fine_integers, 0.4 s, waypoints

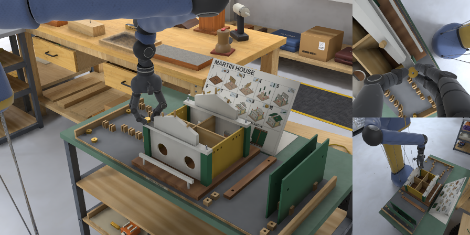R 616 -201 195, -1 0 -100, -85 53 1, 14, tips 0 -18 175, 15 17 177, -15 20 178. Base. Camera -241 -1312 968, 58 65 -49, 73 -68 -3
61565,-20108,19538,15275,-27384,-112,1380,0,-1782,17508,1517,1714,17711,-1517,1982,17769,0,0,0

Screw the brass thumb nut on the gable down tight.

61557,-20089,19583,15855,-27110,-72,2004,0,-2043,17541,1517,2049,17731,-1517,2303,17787,28,-21,-2
